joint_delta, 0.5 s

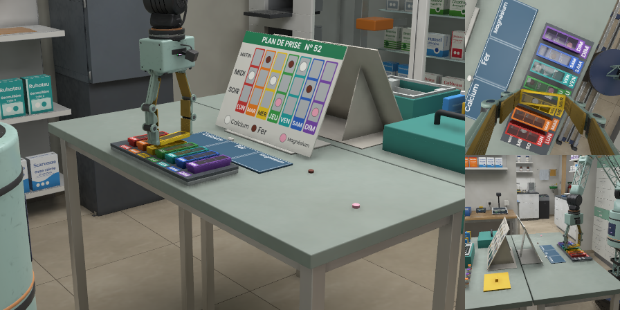R joints -28 47 111 -1 22 105, 667 331 76, -1 -1 -100, -97 -24 1, 110. Torso joints 262. Base. Camera -242 -1112 546, 58 76 -30, 79 -61 -1

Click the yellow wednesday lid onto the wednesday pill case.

R487512486514495636490 B500500500
